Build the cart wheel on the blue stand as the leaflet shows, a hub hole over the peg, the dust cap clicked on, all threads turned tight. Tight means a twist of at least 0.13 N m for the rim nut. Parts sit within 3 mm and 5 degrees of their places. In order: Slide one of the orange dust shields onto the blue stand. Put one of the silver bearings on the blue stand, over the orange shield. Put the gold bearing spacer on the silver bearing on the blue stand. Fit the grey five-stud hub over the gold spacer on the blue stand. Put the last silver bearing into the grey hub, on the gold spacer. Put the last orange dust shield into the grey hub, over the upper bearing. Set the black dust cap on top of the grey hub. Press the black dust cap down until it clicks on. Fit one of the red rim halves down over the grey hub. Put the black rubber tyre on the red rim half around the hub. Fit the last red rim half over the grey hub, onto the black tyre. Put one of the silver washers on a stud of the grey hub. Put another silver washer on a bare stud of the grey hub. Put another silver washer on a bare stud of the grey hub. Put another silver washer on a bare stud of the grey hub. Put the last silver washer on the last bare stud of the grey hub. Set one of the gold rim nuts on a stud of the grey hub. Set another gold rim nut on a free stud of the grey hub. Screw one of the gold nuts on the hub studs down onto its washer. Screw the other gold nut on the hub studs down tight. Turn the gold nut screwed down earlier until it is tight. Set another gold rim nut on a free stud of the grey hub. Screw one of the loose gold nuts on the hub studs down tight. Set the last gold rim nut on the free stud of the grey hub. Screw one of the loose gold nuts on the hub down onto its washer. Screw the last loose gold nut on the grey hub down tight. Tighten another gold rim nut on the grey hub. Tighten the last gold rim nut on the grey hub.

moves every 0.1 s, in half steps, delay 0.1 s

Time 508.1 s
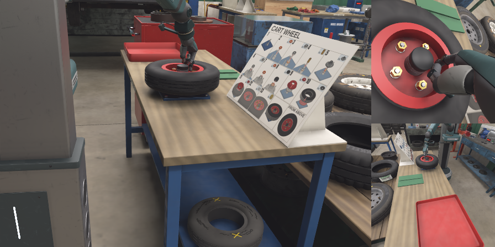C523 R501585595488598483555521581000t533578595i529607623m505540564e449488512

R517512517500500500500i500502499
R525510505500504500500
R527504496i499501499
R521500486500504500500
R515500479500504500500i497499500
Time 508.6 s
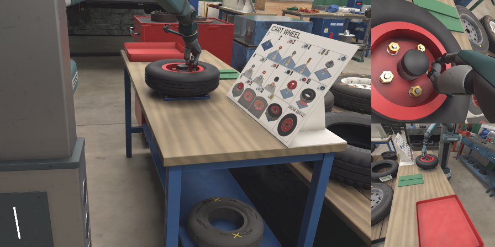C523 R506587597488598483556521580000t533578595i531612620m505540564e452495514

R505500475
R497500475500502500500i497498501
R489500478
R481500485
R477500494500498500500i501496502
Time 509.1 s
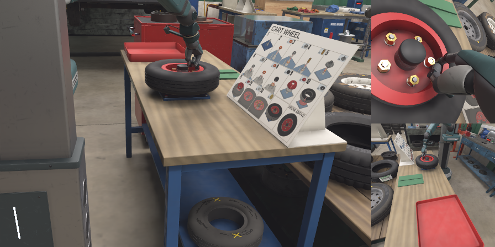C523 R505587592488598483558521579000t533578595i526614619m505540564e452489512

R476498501500496500500i502495502
R478490511i502495502
R479484519500494500500i503496502
R486488527i504499501
R494500526500496500500i504501500
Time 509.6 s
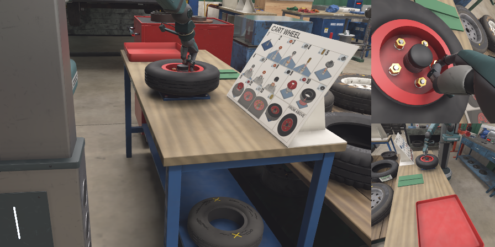C523 R501585594488598483556520581000t533578595i527607623m505540564e449488512

R508510522i502502499
R517514517500500500500
R525510505500502500500i499502499
R527504496500504500500
R521500486500504500500i498501500
